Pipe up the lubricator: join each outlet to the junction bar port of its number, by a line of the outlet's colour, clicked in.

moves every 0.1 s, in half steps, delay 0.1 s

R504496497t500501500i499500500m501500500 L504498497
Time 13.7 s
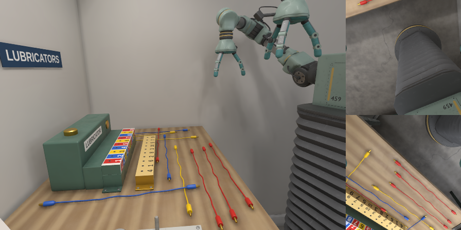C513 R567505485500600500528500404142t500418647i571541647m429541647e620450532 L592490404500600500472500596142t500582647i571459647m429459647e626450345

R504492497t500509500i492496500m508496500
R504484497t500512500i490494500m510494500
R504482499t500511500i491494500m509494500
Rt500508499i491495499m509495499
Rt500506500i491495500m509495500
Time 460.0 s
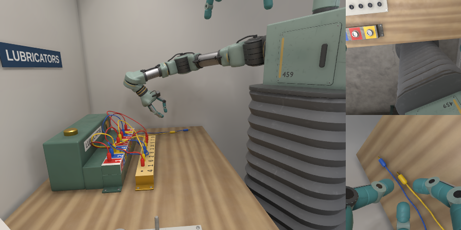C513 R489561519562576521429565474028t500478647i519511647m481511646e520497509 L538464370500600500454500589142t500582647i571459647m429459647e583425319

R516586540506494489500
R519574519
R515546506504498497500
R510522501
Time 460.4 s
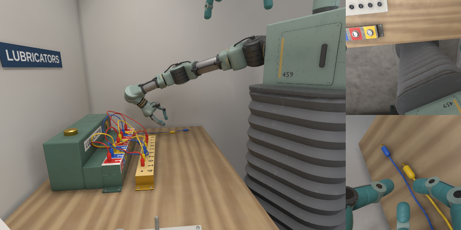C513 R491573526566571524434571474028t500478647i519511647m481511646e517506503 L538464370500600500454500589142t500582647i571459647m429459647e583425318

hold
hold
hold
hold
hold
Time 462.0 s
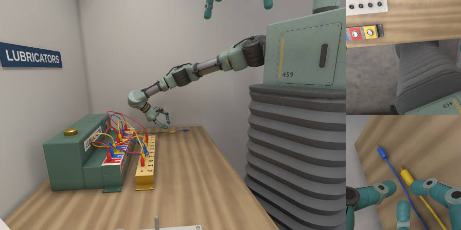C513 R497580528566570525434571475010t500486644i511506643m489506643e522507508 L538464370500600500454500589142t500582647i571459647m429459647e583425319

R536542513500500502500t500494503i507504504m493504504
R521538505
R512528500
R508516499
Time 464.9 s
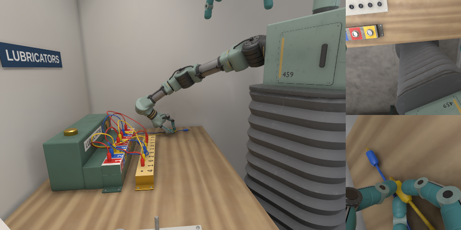C513 R503589530566571525434571475012t500482647i512499644m488501644e524510509 L538464370500600500454500589142t500582647i571459647m429459647e583425319

hold
hold
R504488499
R504478499
R504464499
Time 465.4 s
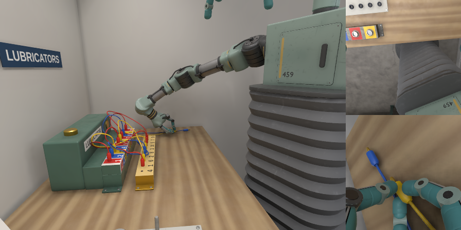C513 R503588530566571526434571475011t500483647i511500644m488501644e524509510 L538464370500600500454500589142t500582647i571459647m429459647e583425319

R504452499
R504446497
R504444499
R504460497
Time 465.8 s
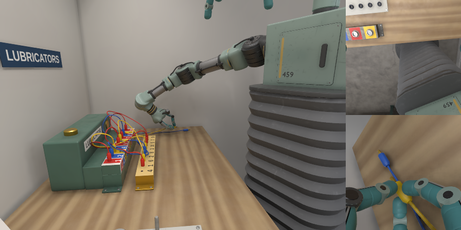C513 R503580530566571526434571475011t500483647i511500644m488501644e526504514 L538464370500600500454500589142t500582647i571459647m429459647e583425319

R502476500
hold
hold
hold
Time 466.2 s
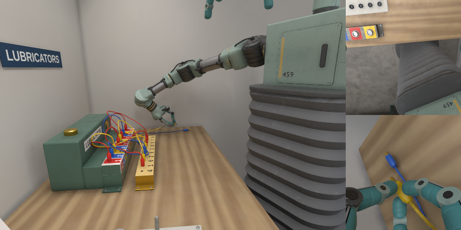C513 R502578530566571526434571475011t500483647i511500644m488501644e526502515 L538464370500600500454500589142t500582647i571459647m429459647e583425319

hold
hold
R522482497
R544466496
R572442496498504502500
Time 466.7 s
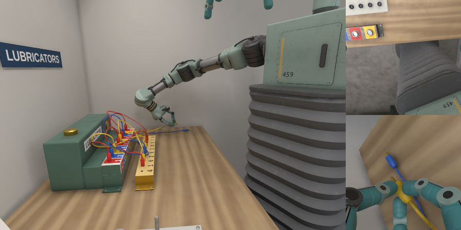C513 R504577530566571526434571475011t500483647i511500644m488502644e527502515 L538464370500600500454500589142t500582647i571459647m429459647e583425319

R592428493499508504500
R610414492499514504500
R620406493499518504500
R626400492499522504500
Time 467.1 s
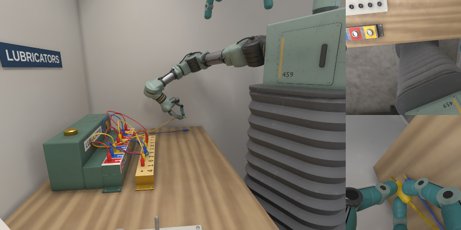C513 R519565529565572523431569478011t500483647i511500644m488502644e539491528 L538464370500600500454500589142t500582647i571459647m429459647e583425319

R626398492497524507500
R628398492499526506500
R628398492499528506500e631418540
R630400491499528504500e627410524 L504498499
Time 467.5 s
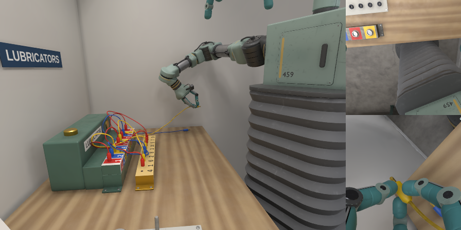C513 R542547526564576512425565488011t500483647i511500644m488502644e565473540 L538464370500600500454500589142t500582647i571459647m429459647e582425319

R626402488499530506500
R610416476499532508500
R579438462500534512500
R514490456500532516500
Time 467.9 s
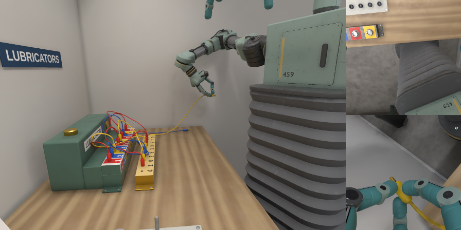C513 R561533522561579501421561502011t500483647i511500644m488502644e587458540 L538464370500600500454500589142t500582647i571459647m429459647e582425319

R447540457501532520500e475540508
R395570459503530524500e431570510
R376574455504530528500e424572507
R375560449507528537500e436560501
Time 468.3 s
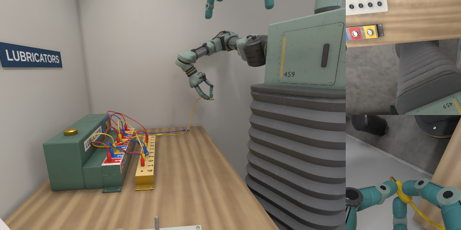C513 R548542515550586492416551518011t500483647i511500644m488502644e580466542 L538464370500600500454500589142t500582647i571459647m429459647e582425319

R383546442511526547500e451550499
R390530437516524556500e461542498
R396520436519522560500e463534495
R398512434521520560500e454530492
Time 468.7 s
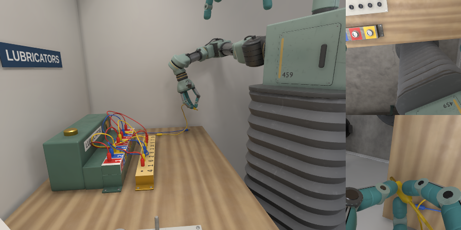C513 R529549507527596494410528532011t500483647i511500644m488502644e574472542 L538464370500600500454500589142t500582647i571459647m429459647e582425319

R396510436523520559500
R392512437524518557500
R390514439526518557500
R391522443528518557500
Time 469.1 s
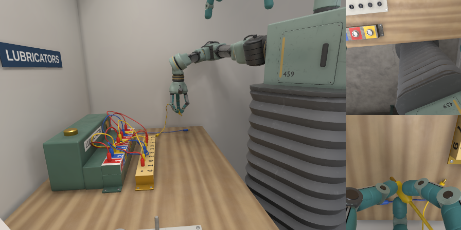C513 R509552497495600507411492544011t500483647i511500644m488502644e565477540 L538464370500600500454500589142t500582647i571459647m429459647e582425319

R391526447528518557500
R395534457528516555500
R402540466529512550500
R414544476529510544500
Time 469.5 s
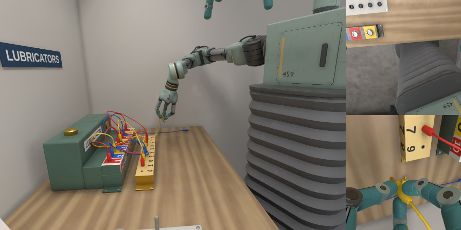C513 R487557489464589528425454548011t500483647i511500644m488502644e543485531 L538464370500600500454500589142t500582647i571459647m429459647e582425319

R425546483526508539500
R440546490520508529500
R456544492515506522500
R473536496510504515500
